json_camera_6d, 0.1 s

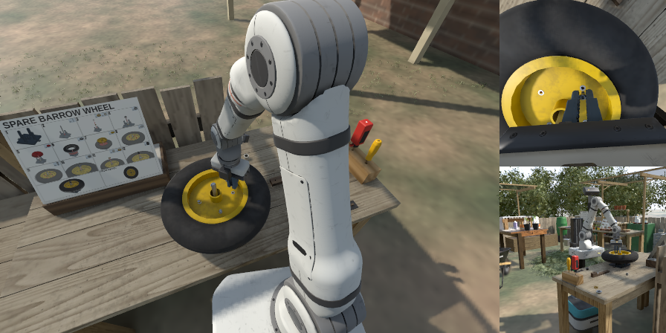R -59 60 743, 1 66 76, 91 31 -28, 10. Base. Head -7 49. Camera 757, 0 -66 -75
{"arm": {"position": [-0.059, 0.060, 0.743], "rotation": [0.418, -0.688, 0.593, 0.908, 0.312, -0.279], "gripper": 0.010}, "base": [0.000, 0.000, 0.000], "head": [-0.128, 0.854]}

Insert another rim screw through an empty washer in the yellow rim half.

{"arm": {"position": [-0.059, 0.062, 0.746], "rotation": [0.418, -0.687, 0.594, 0.908, 0.314, -0.276], "gripper": 0.007}, "base": [0.000, 0.000, 0.000], "head": [-0.128, 0.854]}
